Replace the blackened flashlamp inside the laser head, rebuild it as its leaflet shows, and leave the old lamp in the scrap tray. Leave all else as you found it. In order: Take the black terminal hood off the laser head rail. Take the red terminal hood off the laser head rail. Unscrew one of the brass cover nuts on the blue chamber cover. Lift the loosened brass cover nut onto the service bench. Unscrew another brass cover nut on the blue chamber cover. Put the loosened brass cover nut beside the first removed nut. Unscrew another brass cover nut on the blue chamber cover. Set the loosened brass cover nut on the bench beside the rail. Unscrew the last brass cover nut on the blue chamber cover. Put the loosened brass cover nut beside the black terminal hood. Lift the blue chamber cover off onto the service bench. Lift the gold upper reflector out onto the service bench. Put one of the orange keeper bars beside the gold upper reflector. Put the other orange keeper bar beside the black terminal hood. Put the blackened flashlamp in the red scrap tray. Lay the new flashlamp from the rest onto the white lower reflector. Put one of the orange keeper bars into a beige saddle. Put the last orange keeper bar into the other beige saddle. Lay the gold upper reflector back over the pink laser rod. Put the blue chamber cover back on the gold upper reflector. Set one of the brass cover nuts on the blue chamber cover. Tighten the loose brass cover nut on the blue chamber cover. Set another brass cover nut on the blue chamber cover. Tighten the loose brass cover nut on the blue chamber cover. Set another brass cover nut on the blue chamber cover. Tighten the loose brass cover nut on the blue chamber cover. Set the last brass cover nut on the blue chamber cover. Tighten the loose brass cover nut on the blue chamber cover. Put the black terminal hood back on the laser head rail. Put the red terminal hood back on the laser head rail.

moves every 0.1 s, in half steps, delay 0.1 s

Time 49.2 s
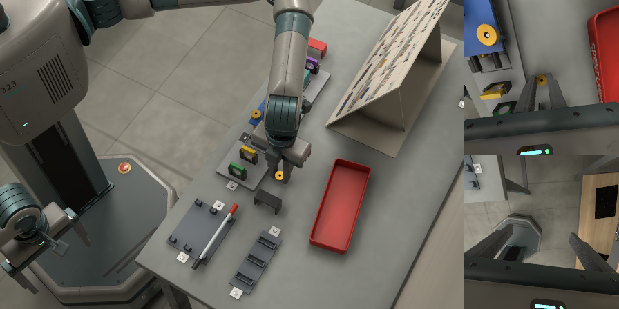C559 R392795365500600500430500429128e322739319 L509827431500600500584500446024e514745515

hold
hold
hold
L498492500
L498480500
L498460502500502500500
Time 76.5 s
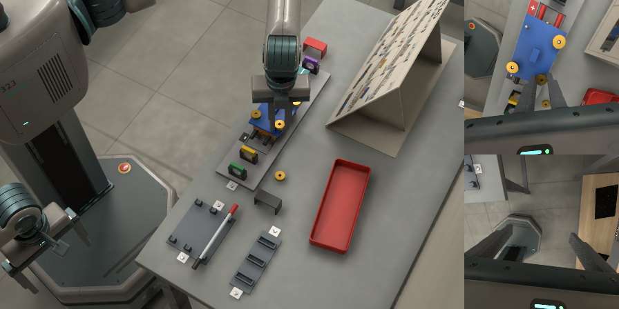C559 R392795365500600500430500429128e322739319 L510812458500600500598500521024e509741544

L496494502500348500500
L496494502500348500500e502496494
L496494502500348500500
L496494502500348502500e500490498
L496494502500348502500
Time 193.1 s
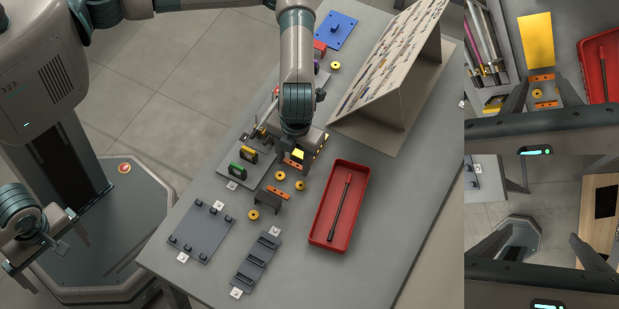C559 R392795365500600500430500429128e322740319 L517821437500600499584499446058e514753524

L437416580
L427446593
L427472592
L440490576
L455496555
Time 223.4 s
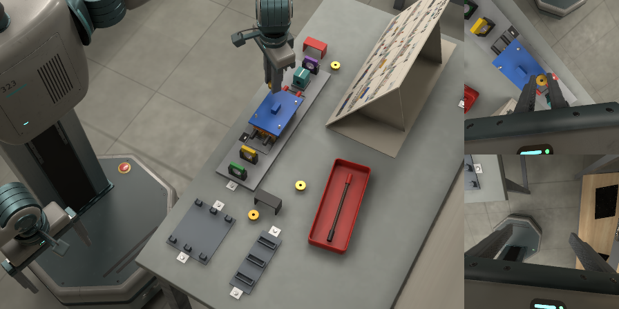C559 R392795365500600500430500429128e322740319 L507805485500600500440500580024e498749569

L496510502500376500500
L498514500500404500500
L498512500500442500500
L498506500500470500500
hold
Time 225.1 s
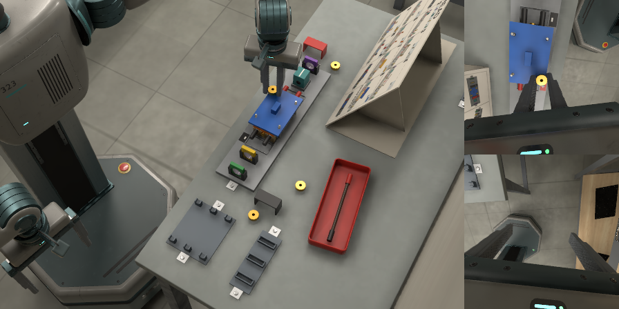C559 R392795365500600500430500429128e322740319 L507812485500600500404500528024e497749569

hold
L496500502500548500500
L496500502500594500500
L496500502500634500500
L496500502500648500500
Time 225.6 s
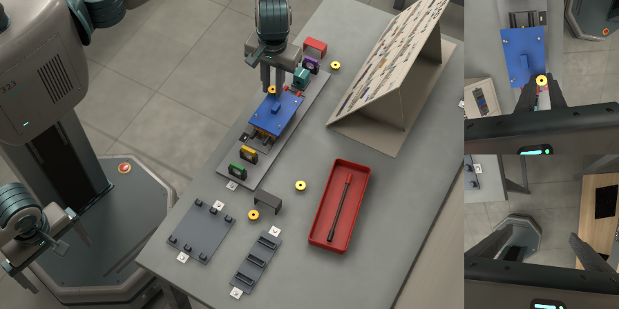C559 R392795365500600500430500429128e322740319 L507812485500600500422500562024e497750569

L496500502500652500500
L496500502500654500500
L496500502500654500500e504498496
L496500502500654500500
L496500502500654500500
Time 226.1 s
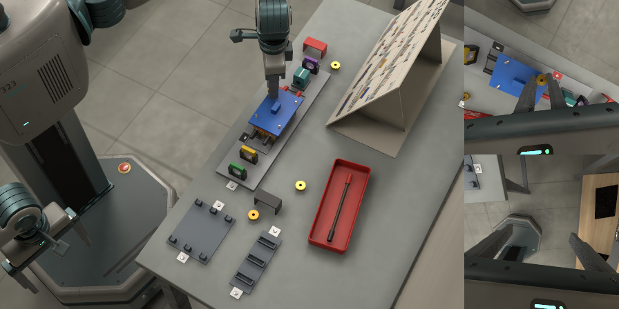C559 R392795365500600500430500429128e322740319 L507812485500600500506500600024e497750569

L496500502500652500500
L496500502500652500500
L496500502500652500500
L496500502500654500500
Re500502500 L496500502500654500500e504496496
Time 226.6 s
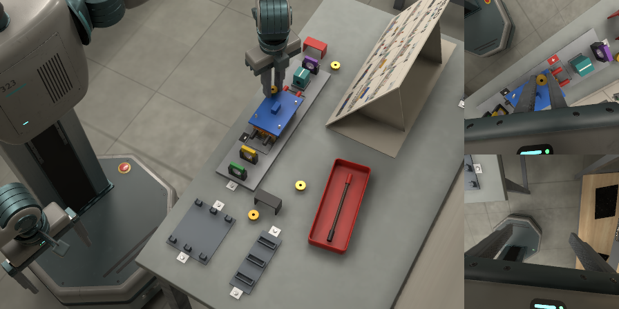C559 R392795365500600500430500429128e322740319 L507812485500600500594500533024e497750569

L496500502500654500500
L496500502500654500500
L496500502500654500500
L496500502500652500500
L496498502500652500500
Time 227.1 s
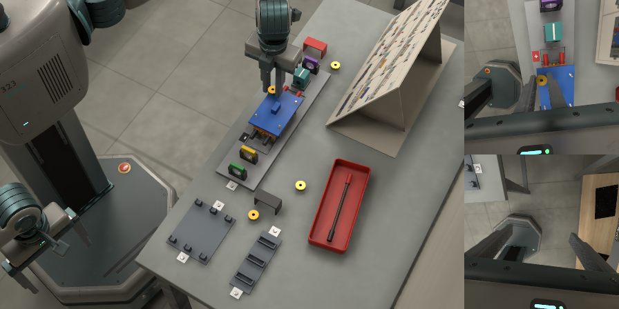C559 R392795365500600500430500429128e322740319 L507812485500600500574500433024e497750569

L496498502500652500500
L496498502500654500500
Re502504500 L496498502500654500500e502496498
L496498502500654500500
L496498502500654500500
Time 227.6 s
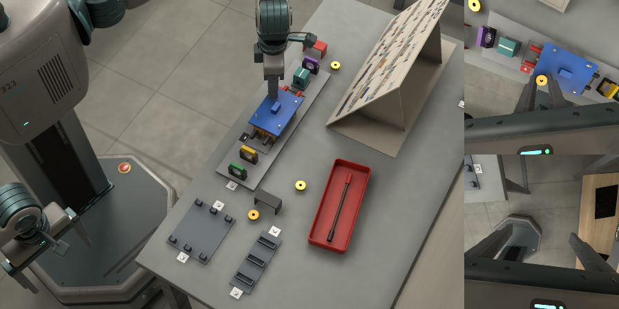C559 R392795365500600500430500429128e322740319 L507812485500600500488500401024e497750569

L496498502500646500500
L496498502500576500500
L496498502500484500510
L496498502500404500500
L498498500500364500500
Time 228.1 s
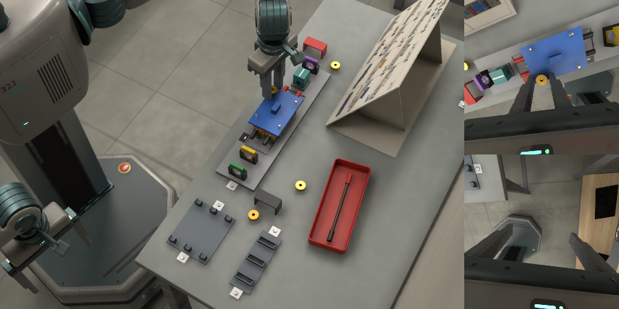C559 R392795365500600500430500429128e322740319 L507812485500600500444500417034e497750569

Re500502500 L498498500500352500500e502496496
L498498498500348500500
L498498500500348500500
L498498500500348500500
L498498500500348500500
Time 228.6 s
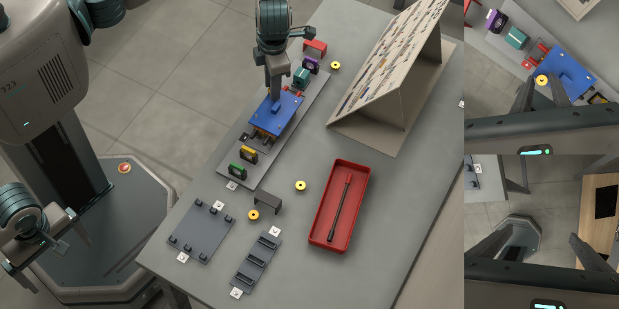C559 R392795365500600500430500429128e322740319 L507812485500600500545500411034e497750569

L498498500500348500500
L498498500500348500500
L496498500500348500500e504498496
L496498500500348500500
L498498500500348500500
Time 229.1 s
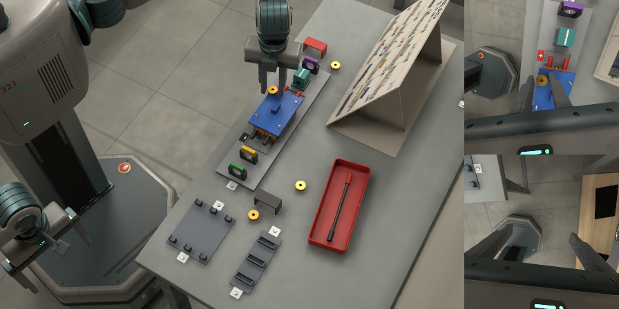C559 R392795365500600500430500429128e322740319 L507812485500600500600500496034e497750569

L498498500500348500500
L498498500500348500500
Re500502500 L498498500500348500500e504496496
L496498500500348500500
L498498500500348500500
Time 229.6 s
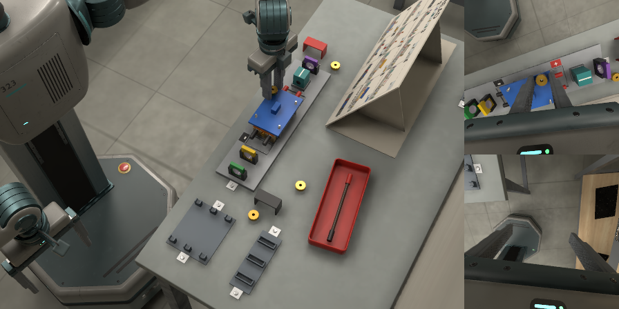C559 R392795365500600500430500429128e322740319 L507812485500600500551500586034e497750569

L496496500500348500500
L498498500500348500500
L498498500500348500500
L498498500498350500500
L498498500498350500500e502496500
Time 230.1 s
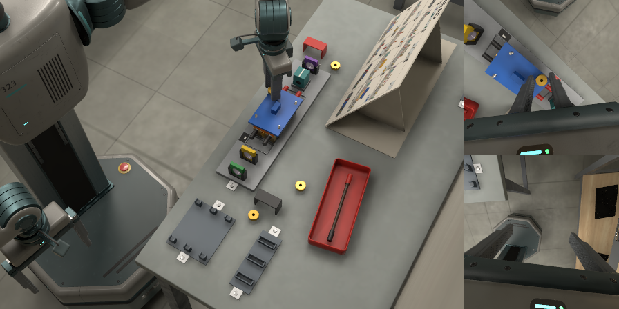C559 R392795365500600500430500429128e322740319 L507812485500600500450500586034e497750569

L498498500498350500500
L498498500500406500500
L496498502500498500500
L498498500500584500479
L498498500500632500500
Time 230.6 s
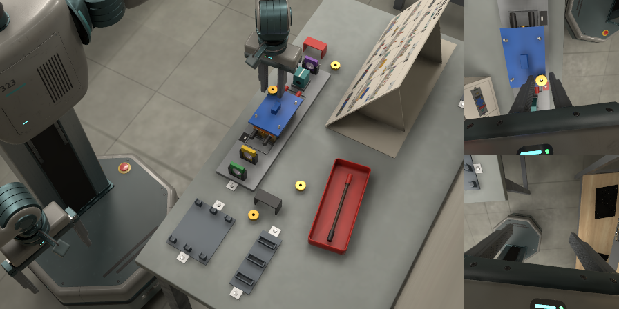C559 R392795365500600500430500429128e322740319 L507812485500600500418500557024e497750569

L496498500500648500500
L496498500500652500500
Re500502500 L496498500500652500500e502496498
L496498500500652500500
L496498502500652500500
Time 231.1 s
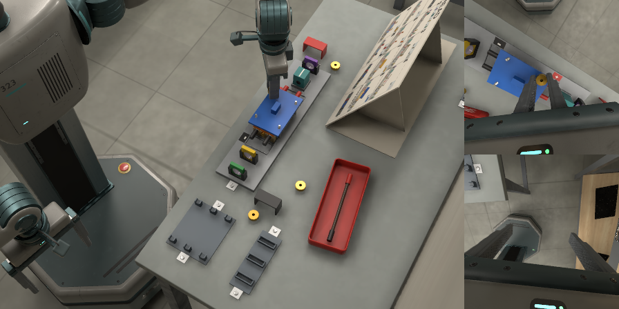C559 R392795365500600500430500429128e322740319 L507812485500600500508500600024e497750569

L496498502500652500500
L496498502500652500500
L496498502500652500500
L496498502500652500500
L496498502500652500500
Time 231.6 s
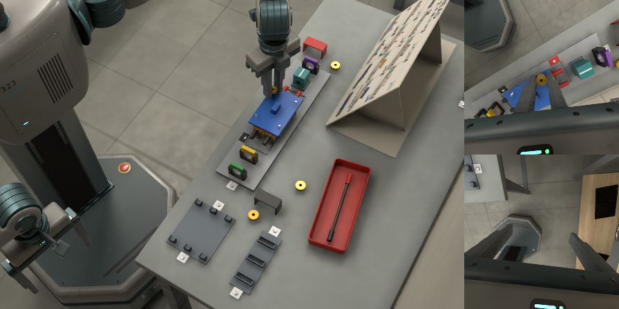C559 R392795365500600500430500429128e322740319 L507812485500600500591500541024e497750569

Re500502500 L496498502500652500500e502496496
L496498502500652500500
L496498502500652500500
L496498502500652500500
L496498502500652500500
